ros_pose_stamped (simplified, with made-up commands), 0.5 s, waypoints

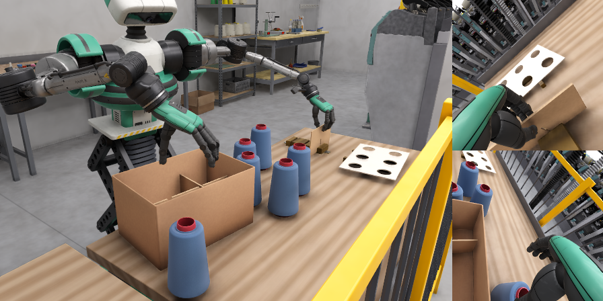R 593 -227 288, -1 0 -100, 67 75 0, 89, tips 15 -5 124, 21 99 125, 4 99 125, -13 100 121, -28 100 105. L 374 669 107, 5 1 -100, -100 -8 -5, 10, tips 15 -34 125, 21 -59 126, 4 -60 125, -13 -60 122, -28 -61 109. Base. Camera 1183 -674 597, -67 64 -37, 69 72 0
right_pose: {position: {x: 0.5934, y: -0.2269, z: 0.2878}, orientation: {x: -0.356, y: -0.934, z: 0.000, w: 0.004}}
right_gripper: {position: 0.0894}
right_thumb: {thumb_x: 0.0148, thumb_y: -0.0052, thumb_z: 0.1242}
right_index: {index_x: 0.0211, index_y: 0.0994, index_z: 0.1251}
right_middle: {middle_x: 0.0041, middle_y: 0.0990, middle_z: 0.1252}
right_ring: {ring_x: -0.0126, ring_y: 0.0999, ring_z: 0.1212}
right_little: {little_x: -0.0278, little_y: 0.0998, little_z: 0.1047}
left_pose: {position: {x: 0.3739, y: 0.6686, z: 0.1069}, orientation: {x: -0.735, y: 0.678, z: -0.013, w: 0.019}}
left_gripper: {position: 0.0105}
left_thumb: {thumb_x: 0.0150, thumb_y: -0.0341, thumb_z: 0.1245}
left_index: {index_x: 0.0209, index_y: -0.0589, index_z: 0.1257}
left_middle: {middle_x: 0.0040, middle_y: -0.0602, middle_z: 0.1254}
left_ring: {ring_x: -0.0128, ring_y: -0.0595, ring_z: 0.1216}
left_little: {little_x: -0.0278, little_y: -0.0607, little_z: 0.1095}
base: {forward: 0.0000, left: 0.0000, turn_left: 0.000}

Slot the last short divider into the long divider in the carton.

right_pose: {position: {x: 0.5933, y: -0.2272, z: 0.2878}, orientation: {x: -0.356, y: -0.934, z: 0.000, w: 0.004}}
right_thumb: {thumb_x: 0.0149, thumb_y: -0.0051, thumb_z: 0.1242}
right_index: {index_x: 0.0210, index_y: 0.0993, index_z: 0.1251}
right_middle: {middle_x: 0.0042, middle_y: 0.0992, middle_z: 0.1252}
right_ring: {ring_x: -0.0126, ring_y: 0.0995, ring_z: 0.1216}
right_little: {little_x: -0.0278, little_y: 0.0999, little_z: 0.1047}
left_pose: {position: {x: 0.3740, y: 0.6687, z: 0.1046}, orientation: {x: -0.735, y: 0.678, z: -0.013, w: 0.020}}
left_gripper: {position: 0.0016}
left_thumb: {thumb_x: 0.0153, thumb_y: -0.0405, thumb_z: 0.1241}
left_index: {index_x: 0.0209, index_y: -0.0522, index_z: 0.1253}
left_middle: {middle_x: 0.0039, middle_y: -0.0541, middle_z: 0.1254}
left_ring: {ring_x: -0.0128, ring_y: -0.0538, ring_z: 0.1216}
left_little: {little_x: -0.0278, little_y: -0.0542, little_z: 0.1094}
base: {forward: 0.0000, left: -0.0002, turn_left: 0.000}
